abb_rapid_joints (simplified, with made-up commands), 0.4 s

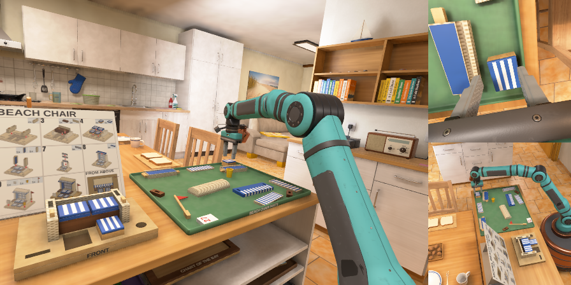R joints -5 32 66 0 82 68, 961 73 865, 0 0 -100, 90 44 0, 51. Base. Camera -127 427 1136, 95 -24 -18, -22 -97 9
MoveAbsJ [-4.6,31.6,66.1,0.2,82.2,68.3], v10, fine, tool0;
g_MoveTo 51.3;
Set_base [0.0,0.0,0.0];

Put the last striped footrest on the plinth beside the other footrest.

MoveAbsJ [-4.8,32.2,66.4,0.2,81.1,68.5], v10, fine, tool0;
